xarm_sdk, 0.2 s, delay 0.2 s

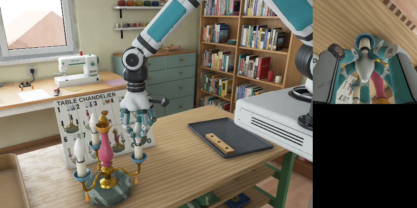R 390 422 242, 0 0 -100, 23 97 0, 28, tips 0 -22 146, 21 -7 145, 13 17 146, -13 17 145, -20 -7 145. Base. Camera -332 748 628, 82 -46 -34, -49 -87 -1
arm.set_servo_cartesian([389.6, 421.6, 241.8, -179.8, 0.2, 166.6])
arm.set_gripper_position(148)
arm.move_thumb(0.0, -22.3, 146.0)
arm.move_index(21.0, -7.2, 145.0)
arm.move_middle(13.0, 17.5, 145.8)
arm.move_ring(-12.8, 17.0, 145.1)
arm.move_little(-20.5, -7.1, 145.3)
base.move(0.0, 0.0, 0.0)

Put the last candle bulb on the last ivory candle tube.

arm.set_servo_cartesian([389.7, 422.1, 241.6, -180.2, 0.2, 117.1])
arm.set_gripper_position(67)
arm.move_thumb(0.0, -10.4, 140.1)
arm.move_index(3.4, -0.2, 134.3)
arm.move_middle(3.4, 2.4, 136.8)
arm.move_ring(-3.3, 3.2, 136.1)
arm.move_little(-4.5, -1.9, 137.2)
base.move(-0.1, 0.0, 0.0)
